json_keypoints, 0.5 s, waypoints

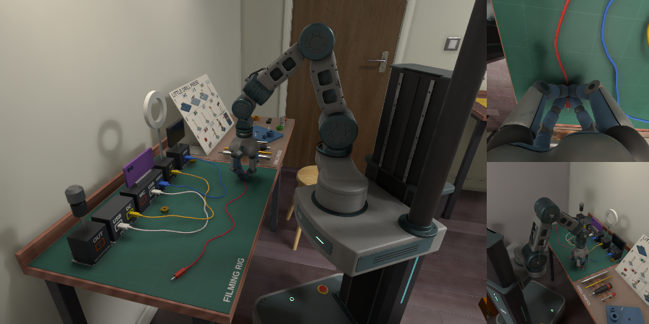R 241 -314 821, -2 -4 -100, 29 -96 3, 6, tips 0 -10 156, 11 0 156, 0 15 158, -16 0 158. Base. Camera 551 588 1361, -29 -84 -46, -95 32 0
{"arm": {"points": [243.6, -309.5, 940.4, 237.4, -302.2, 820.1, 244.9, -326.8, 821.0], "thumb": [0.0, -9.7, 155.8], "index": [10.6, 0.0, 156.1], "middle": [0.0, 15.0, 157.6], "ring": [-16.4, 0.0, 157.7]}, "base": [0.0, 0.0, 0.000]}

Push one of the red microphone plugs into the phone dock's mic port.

{"arm": {"points": [243.6, -309.6, 939.9, 238.3, -304.8, 819.7, 244.1, -323.9, 820.4], "thumb": [0.0, -7.9, 154.9], "index": [5.6, 0.0, 154.1], "middle": [0.0, 5.5, 153.7], "ring": [-7.5, 0.0, 153.7]}}
